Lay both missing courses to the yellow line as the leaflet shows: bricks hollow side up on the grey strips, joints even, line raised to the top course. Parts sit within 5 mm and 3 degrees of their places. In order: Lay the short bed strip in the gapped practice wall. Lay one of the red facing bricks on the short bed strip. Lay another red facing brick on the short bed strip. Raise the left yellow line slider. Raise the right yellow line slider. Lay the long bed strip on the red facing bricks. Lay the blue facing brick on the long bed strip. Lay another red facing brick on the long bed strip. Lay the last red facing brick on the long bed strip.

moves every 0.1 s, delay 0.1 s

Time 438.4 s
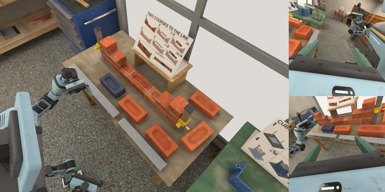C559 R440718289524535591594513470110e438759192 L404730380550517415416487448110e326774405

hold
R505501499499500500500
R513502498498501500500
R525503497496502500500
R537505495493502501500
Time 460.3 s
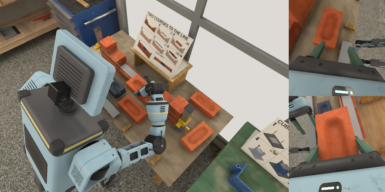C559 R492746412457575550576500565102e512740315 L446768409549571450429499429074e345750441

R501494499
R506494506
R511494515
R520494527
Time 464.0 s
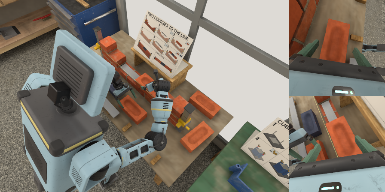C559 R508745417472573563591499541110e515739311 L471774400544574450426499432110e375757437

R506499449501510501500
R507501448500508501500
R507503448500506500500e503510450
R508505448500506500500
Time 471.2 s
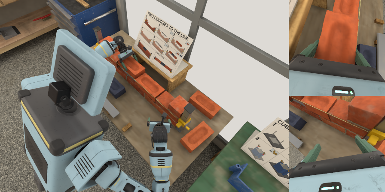C559 R521750356507571571600500490110e511740246 L475764475544574449425499434103e394727450

L494503495
L496504498
L498503500
L499502500
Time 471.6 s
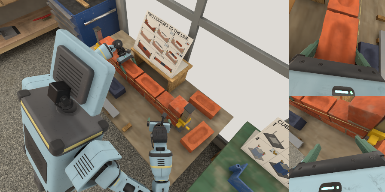C559 R521750356507570571600500490110e511739246 L472769473545574449425499434103e391731449

L499502500
hold
hold
L500507499500501500510
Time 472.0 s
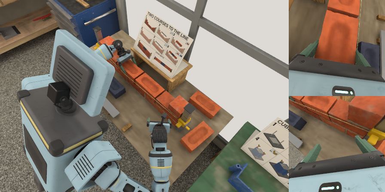C559 R521750356507570571600500490110e511739246 L472769473545574449425499434103e391731449

L500506499
L500503499
L499499500
L499498500
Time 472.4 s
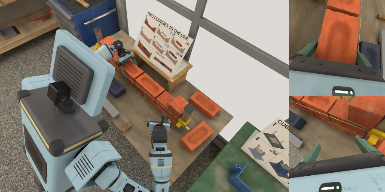C559 R521750356507570571600500490110e511740246 L472770473544574449425499434110e392731449

L499496500
L500491500
L500484500
L500471500
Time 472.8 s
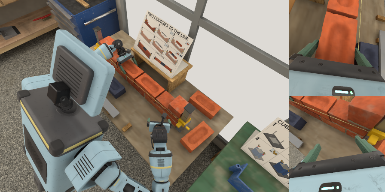C559 R521750356507570571600500490110e511740246 L472768472544574449425499434110e391731449

L499462499500499500500e496492504
L493466494500494500500
L486477488500488500500
L480486484500484499500
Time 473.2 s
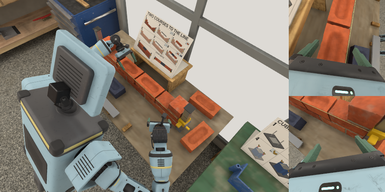C559 R521750356507570571600500490110e511740246 L469753470548574453431499428110e383731452

L477493481500482499500
L475499479499480499500
L473502480499477498500
L471505483499474498500
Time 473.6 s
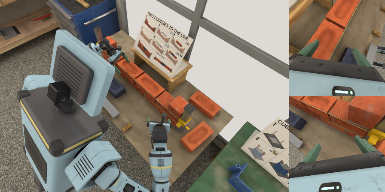C559 R521750356507570571600500490110e511740246 L460752463559574468452500412110e366737452

L473507487499472499500
L476509493499472499500e455501488
L479511500499472498500e463501488
L481513507499471498500e471501488
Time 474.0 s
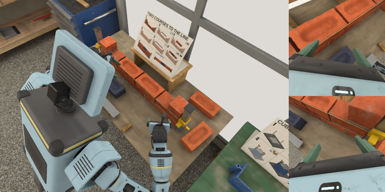C559 R521750356507570571600500490110e511740246 L449755459568573494491501400110e343739448

L478514514500471499500
L473514520500472499500
L465515525499473499500
L457513530499476499500
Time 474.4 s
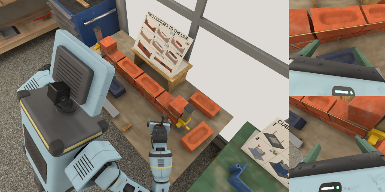C559 R521750356507570571600500490110e510739246 L437762467564572526538500407110e327738442

L453511532500481499500
L453509532500485500500
L453508532500487500500e473493481
L453507531500489500500e477508475
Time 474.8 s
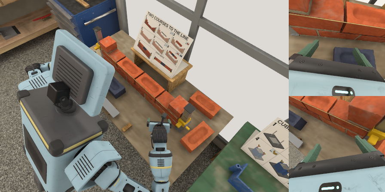C559 R521750356507570571600500490110e510739246 L420765479558571540557500418110e315730438

L455507528500491501500e481510476
L466504521500494501500e487506483
L479503514500497500500e493504490
L491502506e498502496
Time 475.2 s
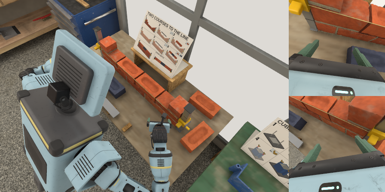C559 R521750356507570571600500490110e511740246 L403767490554571546565499424110e306733428

hold
hold
hold
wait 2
L501502500
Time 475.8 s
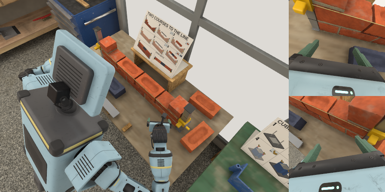C559 R521750356507570571600500490110e511740246 L403767491553571546566500424110e306733428

hold
hold
hold
R500498500 L500498501
R500492500e499495501 L501492501e504504497
